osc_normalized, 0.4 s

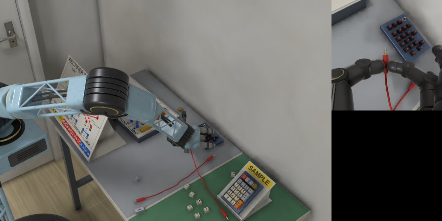R 718 -290 72, 55 36 -75, 68 -71 16, 3, tips 0 -16 159, 30 94 176, 0 11 161, -30 96 176. Base. Camera -204 -1207 1358, 49 58 -65, 76 -64 1

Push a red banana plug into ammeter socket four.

[-0.122, -0.090, 0.441, -0.165, 0.156, 0.047, 1.00, 0.000, 0.056, -0.040, 0.000, 0.000, 0.000, 0.000, -0.078, -0.072, 0.000, -0.009, 0.005, 0.000, 0.000, 0.000]
